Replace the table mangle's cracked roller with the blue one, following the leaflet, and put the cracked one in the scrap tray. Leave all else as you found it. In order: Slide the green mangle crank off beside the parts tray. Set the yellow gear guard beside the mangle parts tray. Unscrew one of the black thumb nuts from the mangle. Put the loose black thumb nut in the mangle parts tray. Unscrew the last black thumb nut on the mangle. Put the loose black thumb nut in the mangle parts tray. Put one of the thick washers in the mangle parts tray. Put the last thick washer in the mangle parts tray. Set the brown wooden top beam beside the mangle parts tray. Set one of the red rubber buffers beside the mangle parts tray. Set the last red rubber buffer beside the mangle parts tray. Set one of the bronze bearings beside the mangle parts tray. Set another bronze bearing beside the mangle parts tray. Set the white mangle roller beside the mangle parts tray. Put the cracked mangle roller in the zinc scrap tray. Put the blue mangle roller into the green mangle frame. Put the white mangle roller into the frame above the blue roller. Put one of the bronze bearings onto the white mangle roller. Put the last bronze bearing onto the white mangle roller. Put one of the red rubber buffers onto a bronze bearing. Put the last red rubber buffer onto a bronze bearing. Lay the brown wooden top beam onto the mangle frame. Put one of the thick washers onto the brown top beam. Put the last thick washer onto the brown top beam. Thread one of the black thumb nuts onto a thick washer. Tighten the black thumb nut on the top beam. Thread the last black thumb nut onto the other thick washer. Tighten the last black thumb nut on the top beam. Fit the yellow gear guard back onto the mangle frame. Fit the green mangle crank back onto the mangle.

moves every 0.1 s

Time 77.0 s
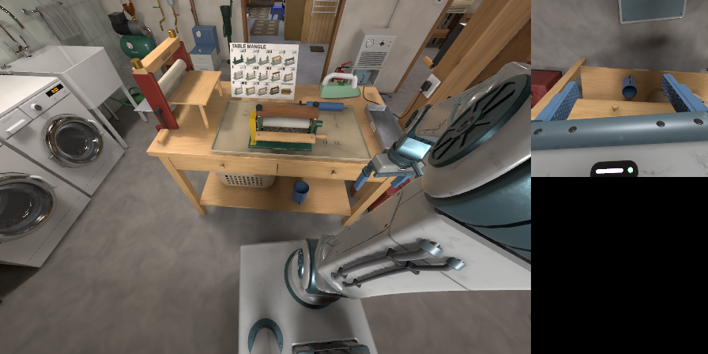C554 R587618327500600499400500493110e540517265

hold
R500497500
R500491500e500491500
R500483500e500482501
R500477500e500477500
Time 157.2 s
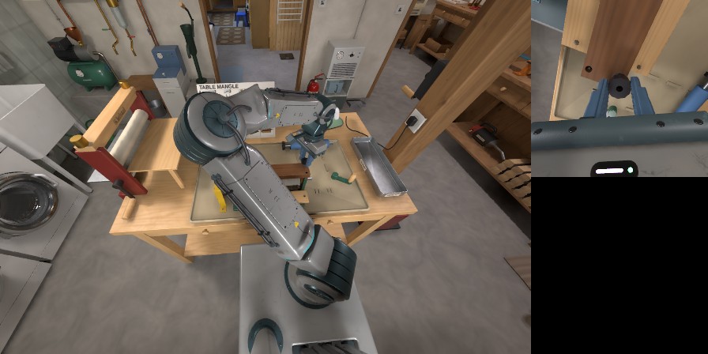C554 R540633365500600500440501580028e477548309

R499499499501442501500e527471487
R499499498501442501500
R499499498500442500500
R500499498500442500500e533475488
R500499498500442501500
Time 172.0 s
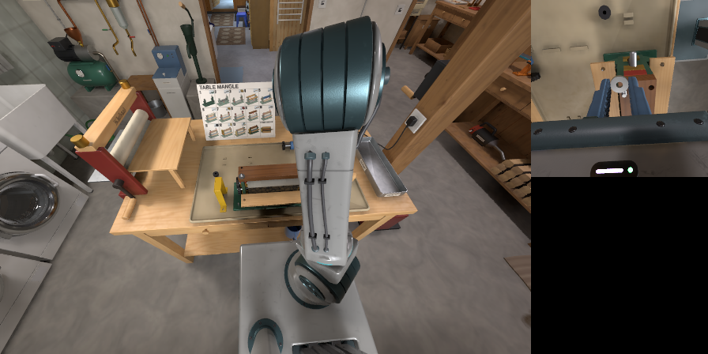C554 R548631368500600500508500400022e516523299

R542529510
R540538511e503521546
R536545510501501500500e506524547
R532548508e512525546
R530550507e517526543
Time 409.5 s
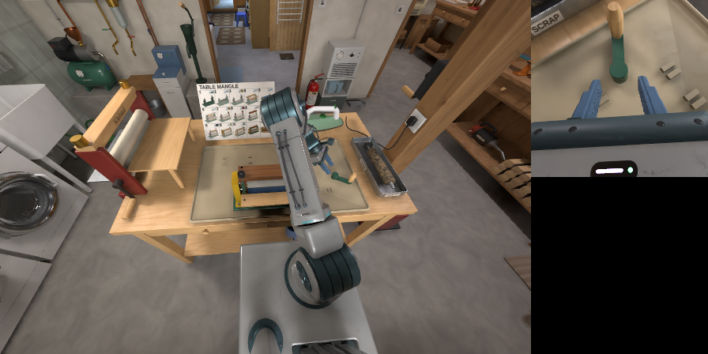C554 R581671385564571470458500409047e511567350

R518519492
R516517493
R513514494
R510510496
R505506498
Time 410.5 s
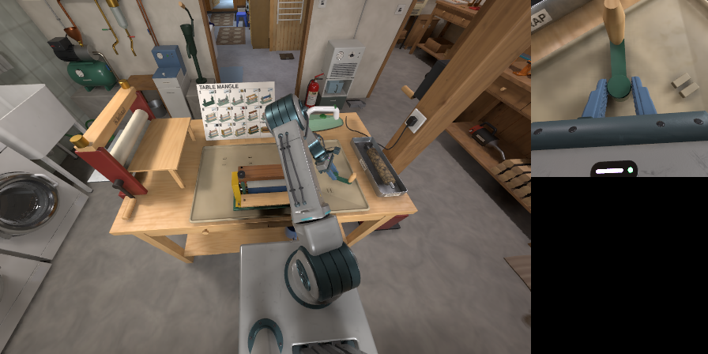C554 R589680382564571470457500410029e514572353

R500500500500500500490
R500499500500500500490
R501493500500500500490
R501485500
R500475499
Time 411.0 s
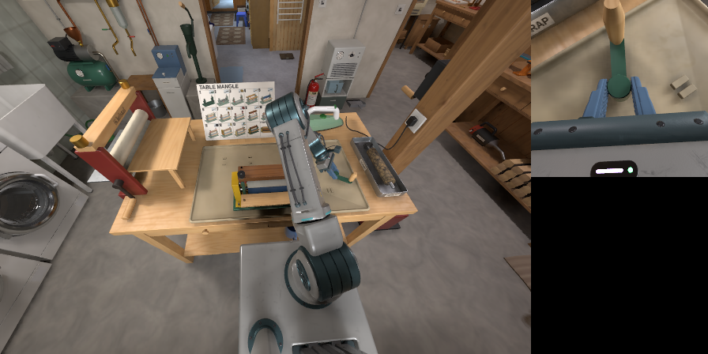C554 R589677382564571470457500409029e514570352

R499470499
R499471500
R500477500
R500487500
hold
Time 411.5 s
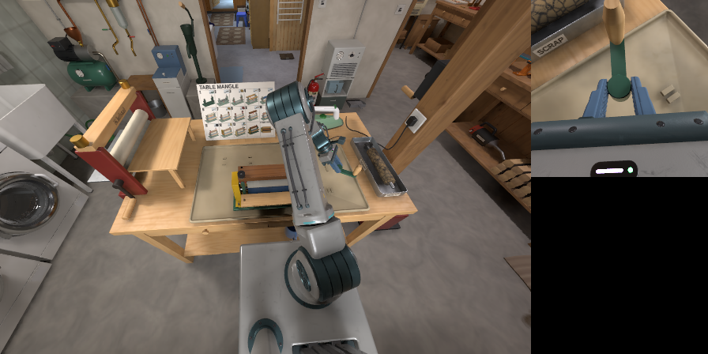C554 R589665382564571470457500410029e514562347

hold
hold
hold
R496498496502498509500
R491497492503495519500
R490495489504494524500
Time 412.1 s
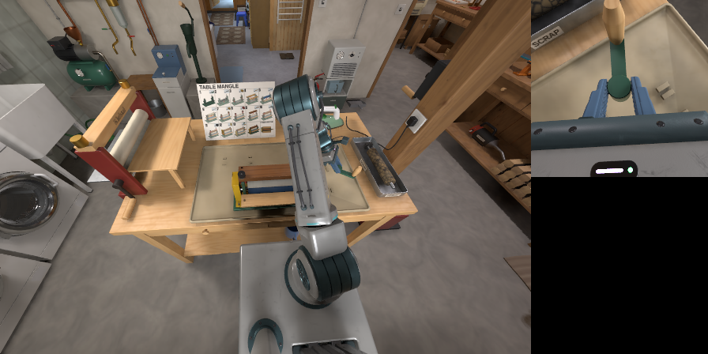C554 R587664380555579473461497408029e520555344

R489495489505494525500
R487494490505494525500
R487493489504493525500
R487493489504493524500
R487493490505494524500
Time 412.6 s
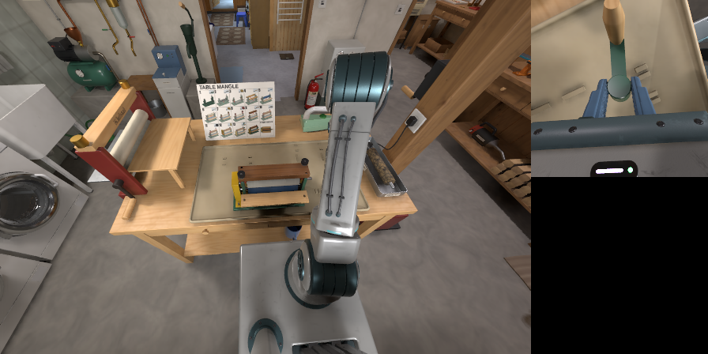C554 R580662375518597485475490404029e543539330

R487492489505494525500
R487491489504493525500
R487491489504493525500
R486492489504494525500
R487491488505494525500
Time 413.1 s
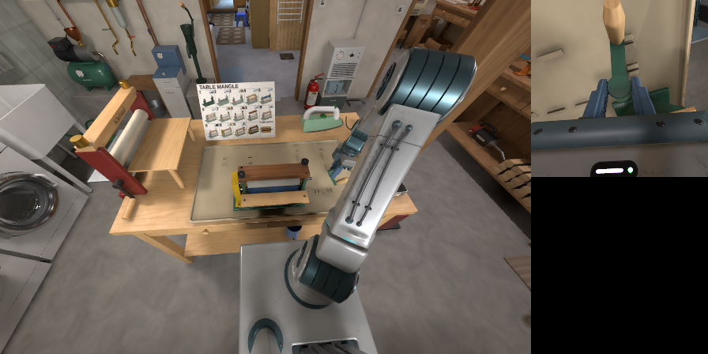C554 R574658369476597492491490401029e562536319

R487490488505493525500e529505490
R487490489505493525500
R486490489504494525500
R486492489504494523500
R485496490503495520500
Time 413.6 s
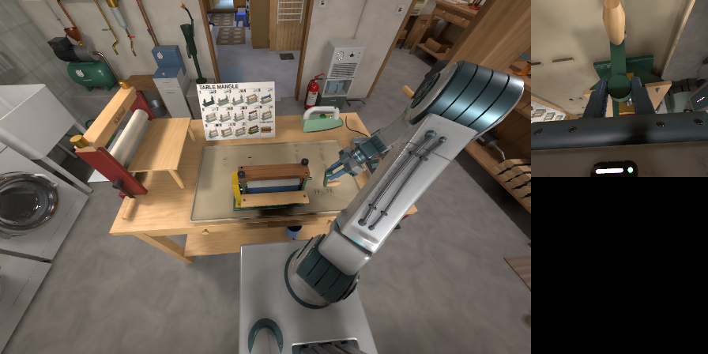C554 R567653363438578495505497400029e576539315

R480504493502497513500
R476510496
R476509497
R480505498
R489502499
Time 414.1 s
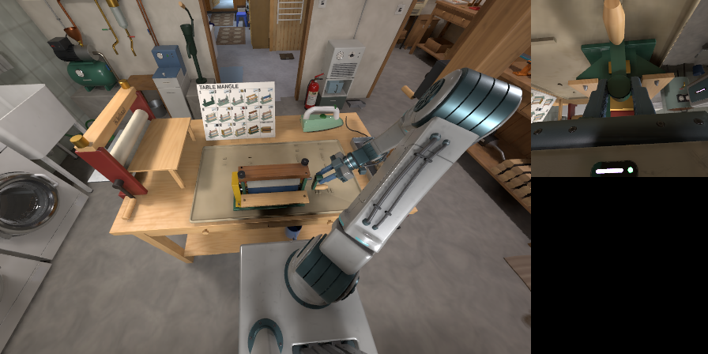C554 R556656361430571495508500400029e579542316

hold
hold
hold
R497499500
R494499500
R491499500500499500500
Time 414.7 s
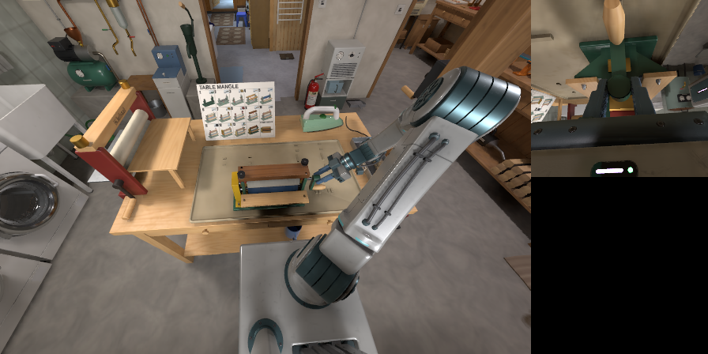C554 R554656361430571495508500400029e578541317

R491499499
R494499499
hold
hold
hold
hold
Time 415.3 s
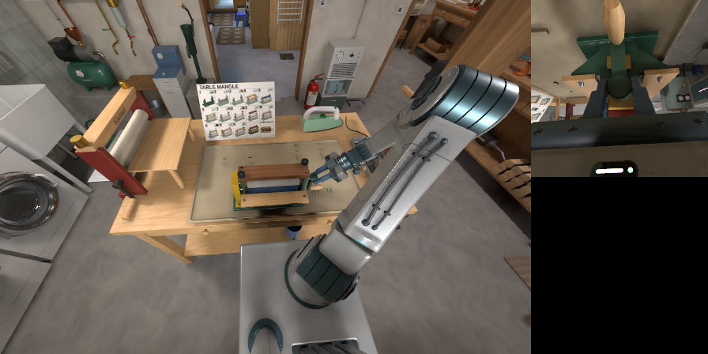C554 R551656360430571494508500400029e577541317

R495500500
R491500499
R489499499
R491499499
R493500499
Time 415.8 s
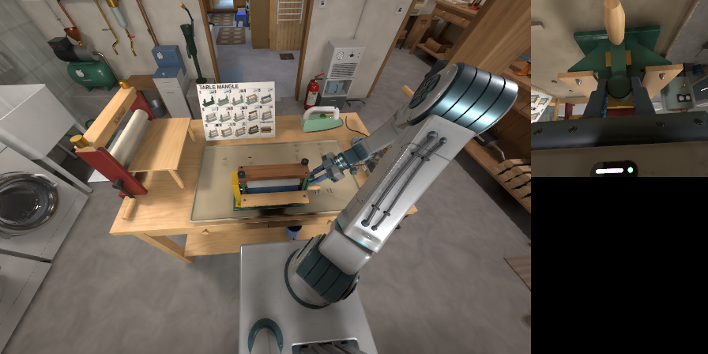C554 R547656360430571494508500400029e576540317

R494500500
R495500500
hold
hold
R498499499
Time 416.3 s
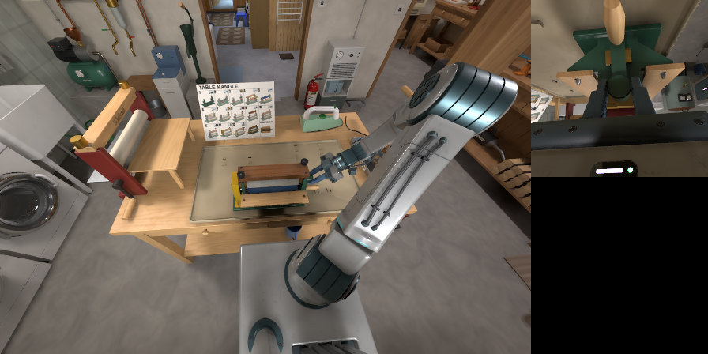C554 R546656360430571494508500400029e575540317

R499499500
R501500500
R503500500
R504499500
hold
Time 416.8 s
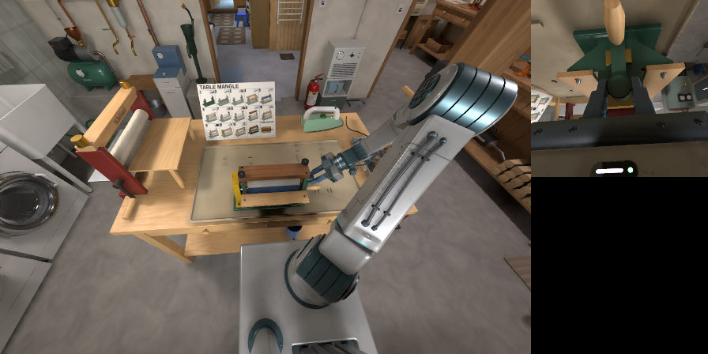C554 R547656360430571494508500400029e576540317

hold
R503500500500500500517
hold
hold
hold
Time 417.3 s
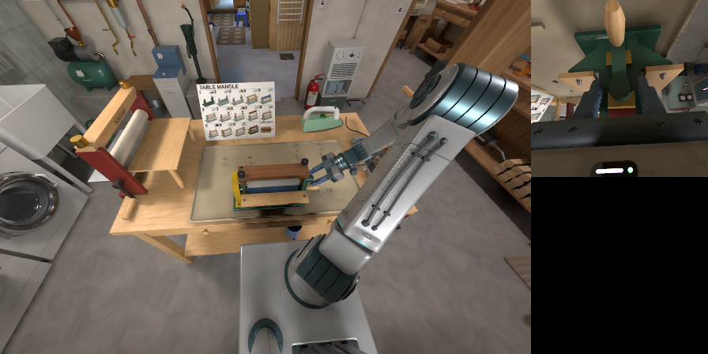C554 R548656360430571495507500400046e576540317

R503496500500499500500
R510489500
R518482501
R523478501
R523474502500500500540
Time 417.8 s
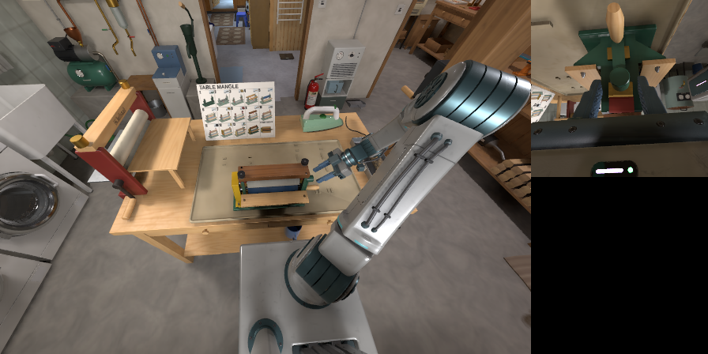C554 R554649361430571494508500400046e576538313

R519470501500500500540
R512465501500500500540
R506460500500500500524
R501462500
R499469500
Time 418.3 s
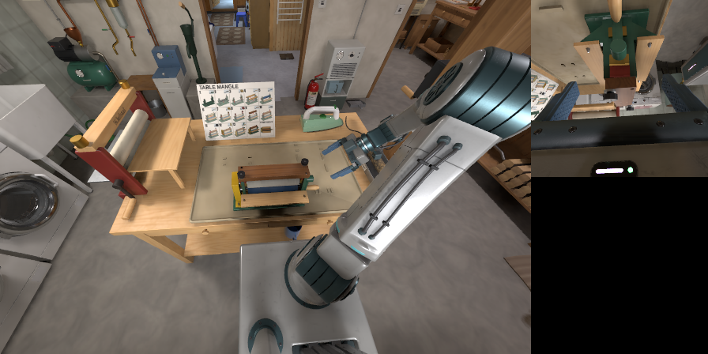C554 R560631361430571494508500400110e570531305

R499480500
R500491500
hold
hold
hold
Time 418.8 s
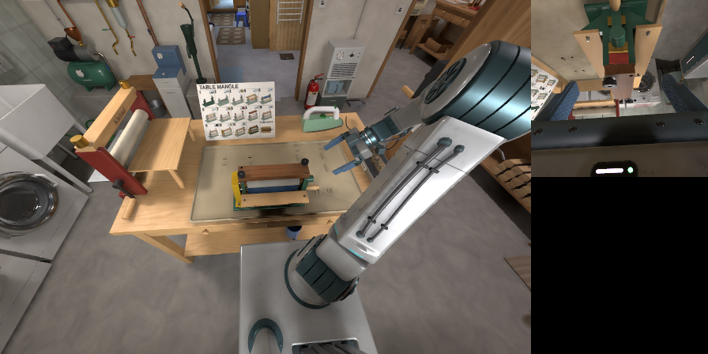C554 R560626361430571494508500400110e568529303

hold
hold
hold
hold
hold
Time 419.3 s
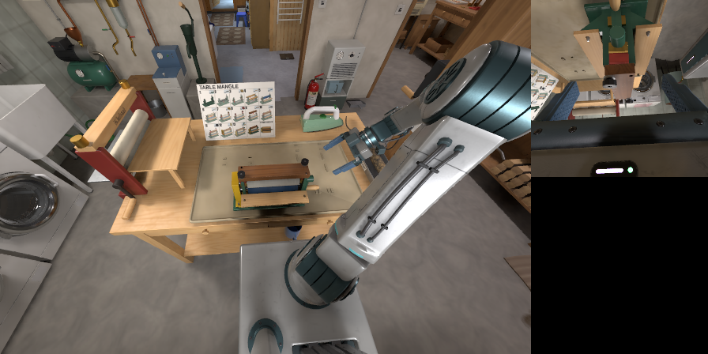C554 R560626361430571494508500400110e568529303

done
